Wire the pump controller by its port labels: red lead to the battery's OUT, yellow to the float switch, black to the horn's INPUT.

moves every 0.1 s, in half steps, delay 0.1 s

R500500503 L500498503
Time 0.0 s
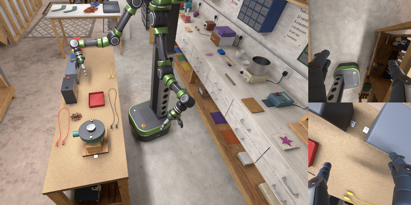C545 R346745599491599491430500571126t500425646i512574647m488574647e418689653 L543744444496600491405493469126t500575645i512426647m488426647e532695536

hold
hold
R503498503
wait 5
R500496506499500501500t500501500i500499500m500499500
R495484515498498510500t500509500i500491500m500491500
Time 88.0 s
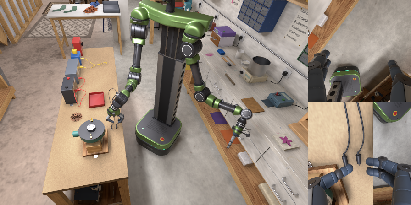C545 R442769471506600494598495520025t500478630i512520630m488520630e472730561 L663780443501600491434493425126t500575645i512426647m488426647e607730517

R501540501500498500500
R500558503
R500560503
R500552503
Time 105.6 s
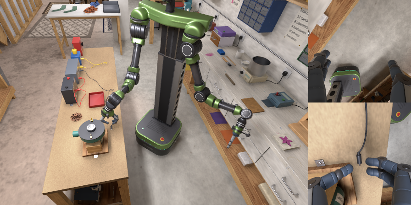C545 R432770468507600495598494521025t500479629i512520631m488520631e468728557 L663779444501600491434493425126t500575645i512426647m488426647e607730517

R500520503499502501500
R501540504
R501556504
R501556504
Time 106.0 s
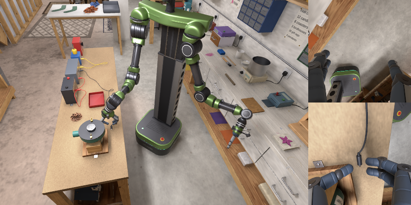C545 R432773468506600494598495520025t500479629i512520631m488520631e468728558 L663780443501600491434493425126t500575645i512426647m488426647e607730517

R500548503
R500538503
R500524503
hold
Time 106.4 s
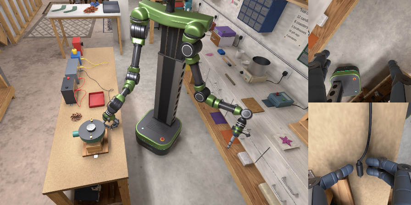C545 R432781468506600494598495520024t500479629i512520631m488520631e468728559 L663780443501600491434493425126t500575645i512426647m488426647e607730517

Rt500502502i500496500m500495500
Ri500495500
Rt500503502i500495500m500495500
Rt500503502i500495500m500495500
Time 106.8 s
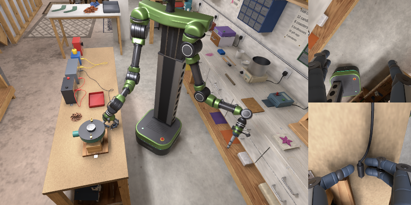C545 R432782468505600494598496520019t500482628i512517631m488517631e468728559 L663780444501600490434493425126t500575645i512426647m488426647e607730517

Rt500503502i500495500m500495500
Rt500503502i500495500m500495500
Rt500498502i500495500m500499500
Ri500495500
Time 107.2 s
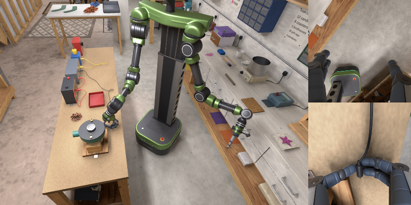C545 R432782468505600494598496520010t500485628i512512631m488513631e468728559 L663780443501600491434493425126t500575645i512426647m488426647e607730517

Ri500495500
Ri500495500
Rt500501500i500498499m500497498
Rt500506497i500495496m500493496
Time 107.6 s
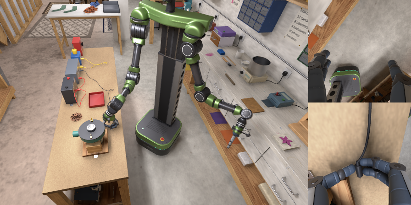C545 R432782468505600494598496520010t500484628i512509631m488513631e468728559 L663780444501600490434493425126t500575645i512426647m488426647e607730517

Rt500511494i500492494m500490494
Rt500512494i500491495m500490495
hold
R503502506
